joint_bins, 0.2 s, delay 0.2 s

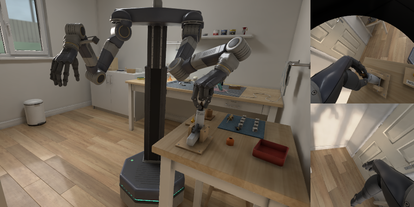R joints 57 36 -37 110 32 -98 -2, 473 -339 212, 0 0 -100, 100 0 0, 96, tips 15 -12 123, 21 106 124, 4 106 125, -13 107 122, -28 104 102. L joints -16 54 54 73 -4 -115 -96, 540 203 149, 0 0 -100, -30 95 0, 12, tips 15 -33 125, 25 -61 126, 6 -61 126, -10 -40 66, -22 -39 59. Torso joints 627. Base. Camera 1178 46 335, -96 -3 -28, -4 100 3

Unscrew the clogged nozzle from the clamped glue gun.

128 128 128 128 129 128 128 255 128 128 128 128 128 128 128 128 128 128 128 128 128 128 128 118 136 148 140 112 137 131 0 129 118 124 127 132 126 128 132 127 128 128 127 128 128 127 128 128 128 128
